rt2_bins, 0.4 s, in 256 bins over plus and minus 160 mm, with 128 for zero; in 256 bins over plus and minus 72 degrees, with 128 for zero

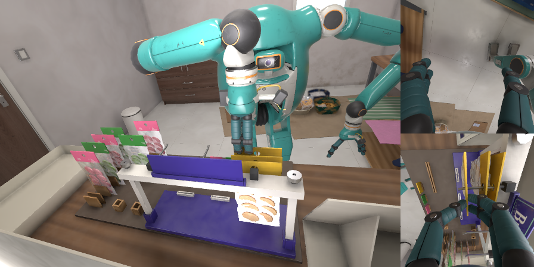R 531 -169 1018, 7 -4 -100, 96 -27 8, 0, tips 0 -8 145, 12 7 146, -12 7 146. L 117 364 589, 0 0 -100, -1 -100 0, 126, tips 0 75 145, 12 -74 147, -12 -74 147. Base. Camera 909 -218 1298, -85 -10 -52, -1 98 -18

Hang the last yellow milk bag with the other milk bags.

0 128 128 128 128 128 128 244 128 119 131 128 136 130 128 136 130 128 128 128 128 128 128 0 128 128 128 128 128 128 128 128 128 128 128 128
